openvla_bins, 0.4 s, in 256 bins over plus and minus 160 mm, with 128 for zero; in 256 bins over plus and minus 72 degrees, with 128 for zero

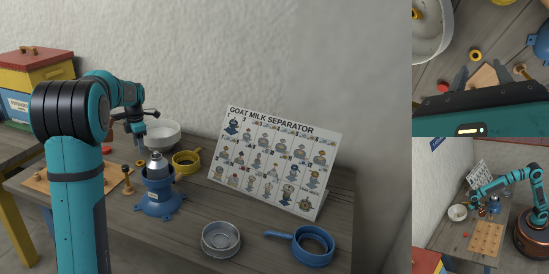R -269 38 1194, 1 87 50, 48 44 -76, 58. Camera 724, 0 -87 -50

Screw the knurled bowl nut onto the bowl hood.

125 146 143 128 124 125 134
